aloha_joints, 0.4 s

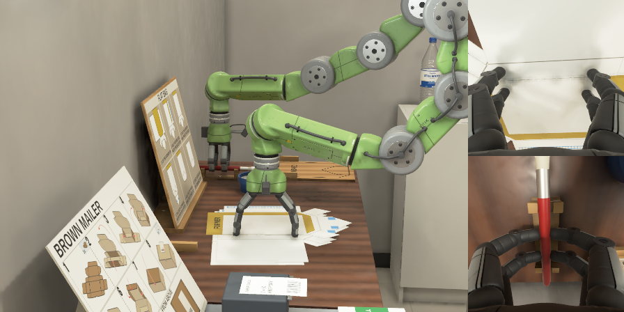R joints 15 44 8 35 33 -105 -73, 636 -350 22, 0 0 -100, 0 100 0, 11, tips 18 -14 130, 18 12 131, -18 12 131, -18 -14 131. L joints -9 -9 37 77 132 132 -38, 466 138 16, 0 0 -100, 100 2 0, 120, tips 19 68 147, 18 -68 147, -18 -68 147, -18 68 147. Torso joints 736. Base. Camera 359 1881 617, 10 -97 -24, -99 -10 0
[-0.152, -0.156, 0.643, 1.341, 2.299, 2.308, -0.670, 0.95, 0.019, 0.068, 0.147, 0.018, -0.068, 0.147, -0.018, -0.068, 0.147, -0.018, 0.068, 0.147, 0.269, 0.768, 0.141, 0.609, 0.578, -1.829, -1.268, 0.08, 0.018, -0.014, 0.130, 0.018, 0.012, 0.131, -0.018, 0.012, 0.131, -0.018, -0.014, 0.131, 0.736, 0.000, 0.000, 0.000]

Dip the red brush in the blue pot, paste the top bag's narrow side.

[-0.154, -0.155, 0.635, 1.342, 2.304, 2.294, -0.659, 0.96, 0.019, 0.069, 0.146, 0.018, -0.068, 0.146, -0.018, -0.064, 0.148, -0.018, 0.066, 0.147, 0.269, 0.774, 0.135, 0.603, 0.576, -1.824, -1.273, 0.22, 0.018, -0.024, 0.131, 0.018, 0.024, 0.131, -0.018, 0.024, 0.131, -0.018, -0.024, 0.131, 0.736, 0.000, 0.000, 0.000]
